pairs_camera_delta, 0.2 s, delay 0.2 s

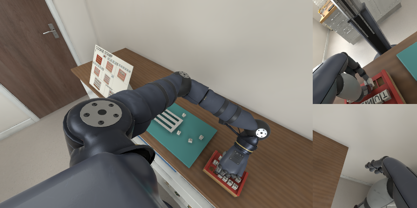R 476 140 117, 0 68 73, 86 -38 35, 96, tips 15 -12 123, 21 106 124, 4 106 125, -13 107 122, -28 104 102. L 259 271 540, -3 70 71, 68 -51 53, 2, tips 16 -34 124, 16 -58 125, 7 -45 63, -10 -43 56, -22 -42 51. Base. Head 59 47. Camera 652, 0 -68 -73

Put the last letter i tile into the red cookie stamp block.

R: position x=+0 y=+0 z=+0 | L: position x=-1 y=+9 z=+10 rotation rx=+0.0 ry=+0.3 rz=+0.4 grip=-2 thumb thumb_x=+2 thumb_y=-11 thumb_z=-4 index index_x=+2 index_y=+12 index_z=-4 middle middle_x=+0 middle_y=+0 middle_z=+0 ring ring_x=+0 ring_y=+0 ring_z=+0 little little_x=+0 little_y=+0 little_z=+0 | base forward=+0 left=+0 turn_left=+0.0 | head pan=-0.1 tilt=+0.0
